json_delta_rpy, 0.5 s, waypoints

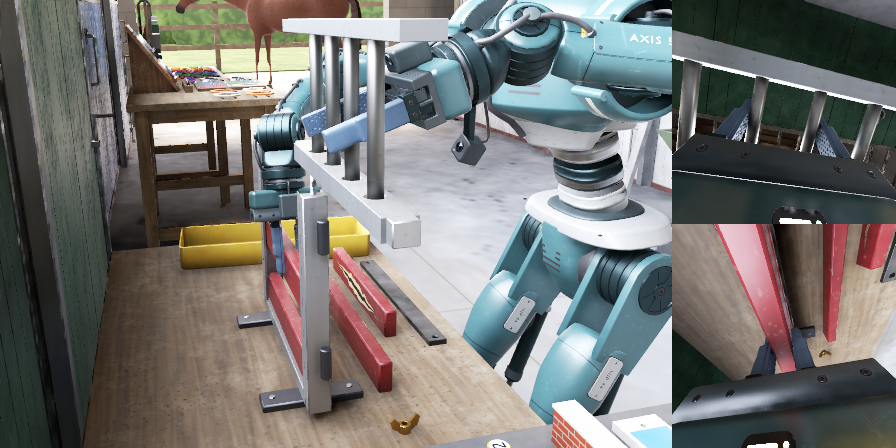R 508 32 162, 0 23 -97, -100 1 0, 22. L 548 428 444, 94 -1 -34, 2 100 1, 79. Base. Camera 705 1036 552, -25 -92 -30, -96 27 -1

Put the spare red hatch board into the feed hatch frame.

{"right": {"position": {"x": -1.5, "y": -1.5, "z": -58.2}, "rotation": {"roll": 0.0, "pitch": -0.1, "yaw": 0.1}, "grip": 0.00}, "left": {"position": {"x": -1.6, "y": -0.3, "z": 2.5}, "rotation": {"roll": 0.1, "pitch": -0.2, "yaw": -0.1}, "grip": 0.36}}
